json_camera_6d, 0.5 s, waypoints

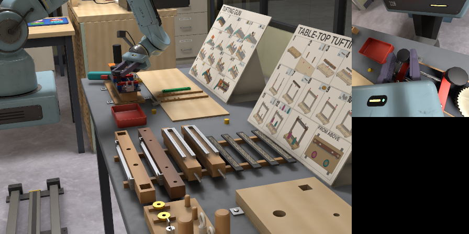R -192 -149 1542, -64 59 -49, -71 -21 68, 33. Base. Camera 1218, -4 -94 -33
{"arm": {"position": [-0.192, -0.149, 1.542], "rotation": [-0.301, -0.778, -0.552, -0.705, -0.208, 0.678], "gripper": 0.033}, "base": [0.000, 0.000, 0.000]}

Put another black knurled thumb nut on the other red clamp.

{"arm": {"position": [-0.199, -0.151, 1.538], "rotation": [-0.299, -0.606, -0.737, -0.876, -0.131, 0.464], "gripper": 0.033}, "base": [0.000, 0.000, 0.000]}
